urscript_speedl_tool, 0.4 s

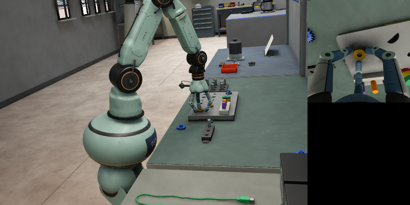R 170 543 1615, -1 100 0, 84 1 54, 40, tips 0 -28 147, 24 14 147, -25 14 146. Base. Camera 572, -3 29 96, 99 11 0

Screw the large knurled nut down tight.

speedl(in_tool([0.000, 0.000, 0.000, 0.00, 0.01, -1.99]), a=5)
rq_move(183)
set_thumb([0.000, 0.000, 0.000])
set_index([0.000, 0.000, 0.000])
set_middle([0.000, 0.000, 0.000])
set_base([0.000, 0.000, 0.000])
